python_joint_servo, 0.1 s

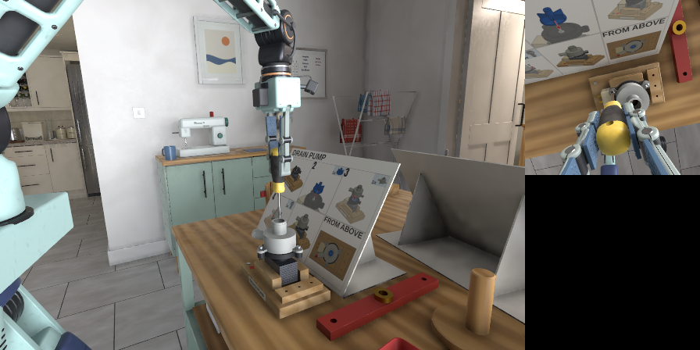R joints 31 50 71 90 -48 76 -148, 544 116 266, 0 -1 -100, 26 -97 1, 30. Torso joints 369. Base. Camera 362 -501 374, 22 95 -20, 97 -23 -4
arm.servo_j([0.534, 0.867, 1.240, 1.564, -0.844, 1.331, -2.587])
arm.gripper.move(0.030)
torso.move(0.369)
base.move(0.000, 0.000, 0.000)

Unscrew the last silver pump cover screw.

arm.servo_j([0.543, 0.893, 1.271, 1.561, -0.870, 1.353, -2.773])
arm.gripper.move(0.021)
